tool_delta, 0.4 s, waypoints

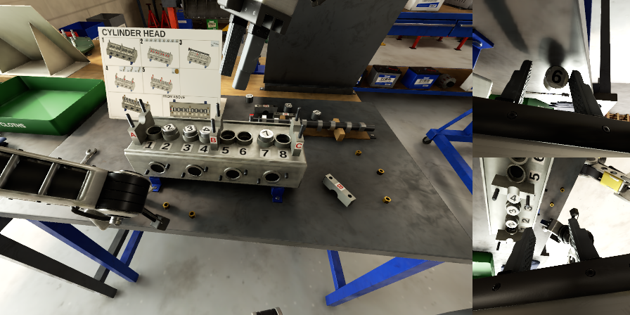R -4 132 310, -31 94 -14, 41 0 -91, 45. L -278 413 245, -52 77 38, -59 0 -81, 50. Base. Head -9 46. Camera 433, 0 72 69, 100 0 0

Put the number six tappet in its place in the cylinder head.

R500500500 L500503502500500500460 B500500500
